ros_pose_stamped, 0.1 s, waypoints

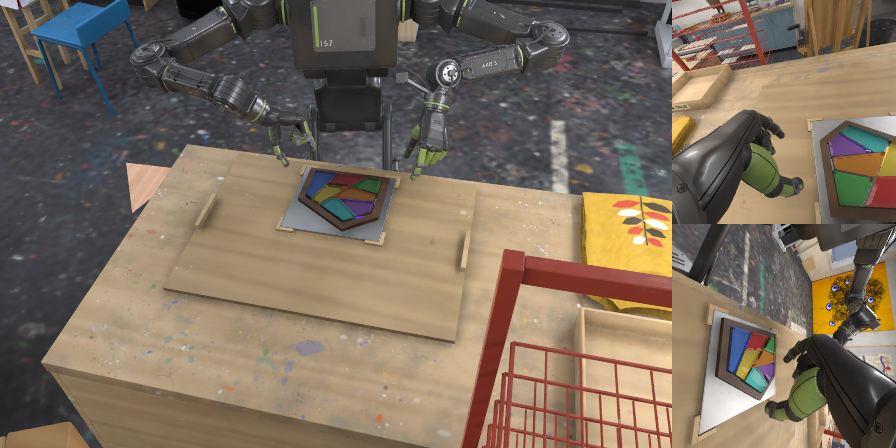R 410 -109 168, 42 33 -84, -63 78 0, 43, tips 15 7 124, 15 87 125, 7 43 74, -10 40 66, -21 39 59. L 424 161 144, 6 -39 -92, -99 -14 0, 44, tips 15 -6 124, 15 -87 126, 6 -44 74, -10 -40 66, -21 -39 60. Base. Camera 1580 54 1111, -70 -5 -71, -3 100 -4
right_pose: {position: {x: 0.4100, y: -0.1085, z: 0.1682}, orientation: {x: -0.319, y: 0.905, z: 0.091, w: 0.265}}
right_gripper: {position: 0.0431}
right_thumb: {thumb_x: 0.0147, thumb_y: 0.0068, thumb_z: 0.1243}
right_index: {index_x: 0.0146, index_y: 0.0867, index_z: 0.1254}
right_middle: {middle_x: 0.0066, middle_y: 0.0431, middle_z: 0.0739}
right_ring: {ring_x: -0.0100, ring_y: 0.0398, ring_z: 0.0657}
right_little: {little_x: -0.0213, little_y: 0.0390, little_z: 0.0593}
left_pose: {position: {x: 0.4244, y: 0.1614, z: 0.1442}, orientation: {x: 0.740, y: -0.641, z: 0.155, w: 0.132}}
left_gripper: {position: 0.0443}
left_thumb: {thumb_x: 0.0150, thumb_y: -0.0062, thumb_z: 0.1244}
left_index: {index_x: 0.0151, index_y: -0.0873, index_z: 0.1255}
left_middle: {middle_x: 0.0064, middle_y: -0.0437, middle_z: 0.0742}
left_ring: {ring_x: -0.0098, ring_y: -0.0402, ring_z: 0.0659}
left_little: {little_x: -0.0215, little_y: -0.0392, little_z: 0.0597}
base: {forward: 0.0000, left: 0.0000, turn_left: 0.000}

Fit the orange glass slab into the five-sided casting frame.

right_pose: {position: {x: 0.4110, y: -0.1251, z: 0.1674}, orientation: {x: -0.295, y: 0.913, z: 0.083, w: 0.268}}
right_gripper: {position: 0.0434}
right_thumb: {thumb_x: 0.0146, thumb_y: 0.0069, thumb_z: 0.1243}
right_index: {index_x: 0.0151, index_y: 0.0872, index_z: 0.1256}
right_middle: {middle_x: 0.0066, middle_y: 0.0431, middle_z: 0.0731}
right_ring: {ring_x: -0.0100, ring_y: 0.0399, ring_z: 0.0649}
right_little: {little_x: -0.0210, little_y: 0.0390, little_z: 0.0593}
left_pose: {position: {x: 0.4247, y: 0.1626, z: 0.1436}, orientation: {x: 0.740, y: -0.641, z: 0.153, w: 0.132}}
left_gripper: {position: 0.0453}
left_thumb: {thumb_x: 0.0149, thumb_y: -0.0059, thumb_z: 0.1244}
left_index: {index_x: 0.0151, index_y: -0.0871, index_z: 0.1255}
left_middle: {middle_x: 0.0065, middle_y: -0.0437, middle_z: 0.0736}
left_ring: {ring_x: -0.0098, ring_y: -0.0399, ring_z: 0.0652}
left_little: {little_x: -0.0213, little_y: -0.0393, little_z: 0.0594}
base: {forward: 0.0000, left: 0.0003, turn_left: 0.000}
